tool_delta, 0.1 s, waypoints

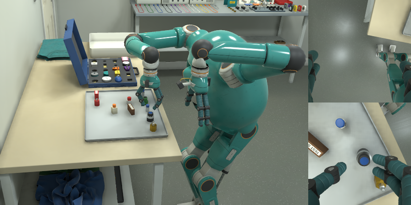R 7 744 1399, 1 100 0, 94 -1 -33, 42, tips 0 -30 145, 12 29 147, -12 29 147. L 173 616 1111, -1 100 0, -30 0 95, 126, tips 0 75 145, 12 -74 147, -12 -74 147. Base. Camera 827, 2 46 89, 100 -4 0

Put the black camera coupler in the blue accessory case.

R495505506500499501499t500500500i500500500m500501500 L500501501500499500500 B500500500
